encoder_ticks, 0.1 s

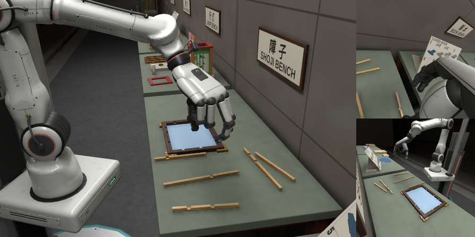R joints -23 -14 121 -50 60 49, 519 110 231, 0 1 -100, 91 -42 -1, 72, tips 22 18 177, 33 113 178, 9 110 178, -14 57 94, -30 56 85. Torso joints 322. Camera 680 -669 634, -28 87 -42, 96 29 -4
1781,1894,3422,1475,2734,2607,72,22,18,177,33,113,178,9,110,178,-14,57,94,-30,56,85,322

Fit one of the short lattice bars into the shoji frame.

1772,1920,3445,1414,2752,2738,53,22,27,177,33,101,178,9,98,178,-15,57,94,-30,56,84,322
